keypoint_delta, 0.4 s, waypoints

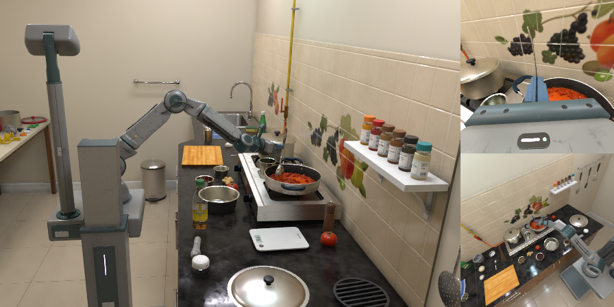R 259 557 1819, 83 21 52, 53 0 -85, 1. Base. Camera 861, 1 31 95, 100 -3 0

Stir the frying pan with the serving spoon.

R589501524503499496498499503 B500500500
